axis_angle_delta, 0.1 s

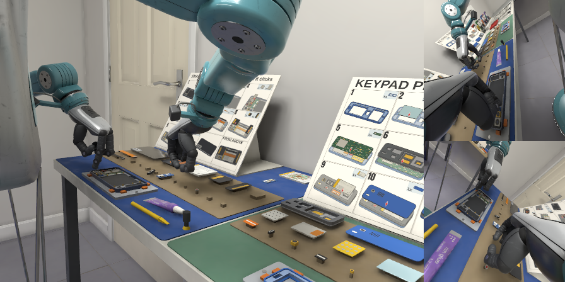R 414 -89 46, 0 1 -100, 11 99 1, 5, tips 17 32 106, 18 60 108, 6 44 74. L 288 83 42, 0 0 -100, -59 81 0, 0, tips 21 -44 80, 17 -48 124, 6 -44 75. Base. Camera 24 -680 252, 61 77 -19, 78 -62 4

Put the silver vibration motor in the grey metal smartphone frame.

right position: 2.1 -2.1 -0.1; rotation: 0.00 0.00 1.00 5.5; gripper: 0.4; thumb: 0.0 0.0 -0.1; index: 0.0 -0.2 -0.1; middle: 0.0 0.0 -0.1
left position: 0.0 0.0 0.0; thumb: 0.1 0.0 0.1; index: 0.0 0.0 0.0; middle: 0.0 0.0 0.0
base: 0.0 0.0 0.0
